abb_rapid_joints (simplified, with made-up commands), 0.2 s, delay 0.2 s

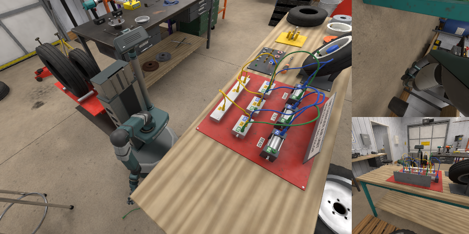R joints 68 50 129 -57 -74, 221 -484 359, -32 -76 -57, 94 -30 -14, 0, tips 16 44 124, 24 52 125, 6 51 125. Torso joints 189. Base. Camera 713 -445 1570, -39 49 -78, 84 54 -8
MoveAbsJ [68.4,50.4,129.3,-57.2,-74.4], v10, fine, tool0;
g_MoveTo 0.0;
Set_thumb [15.5,44.3,124.1];
Set_index [23.8,52.3,125.1];
Set_middle [6.2,50.9,125.2];
Set_torso [189.3];
Set_base [0.0,0.0,0.0];

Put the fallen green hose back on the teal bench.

MoveAbsJ [70.6,51.5,125.5,-48.9,-56.8], v200, fine, tool0;
g_MoveTo 23.8;
Set_thumb [15.5,27.2,124.0];
Set_index [23.8,66.2,125.1];
Set_middle [6.1,66.6,125.0];
Set_base [-0.1,0.0,0.0];
